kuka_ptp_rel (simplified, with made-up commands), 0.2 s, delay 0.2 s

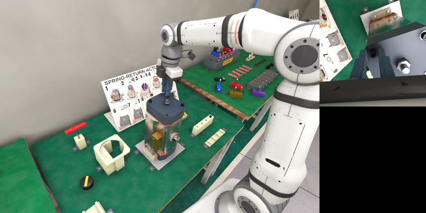R joints -3 8 101 0 71 97, 512 28 1044, 0 1 -100, -100 7 0, 19. Torso joints 393. Base. Camera 59 390 1451, 61 -46 -65, -54 -84 8

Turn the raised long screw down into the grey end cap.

PTP_REL {A1 0.08, A2 0.10, A3 -0.07, A4 -0.07, A5 0.00, A6 -21.71}
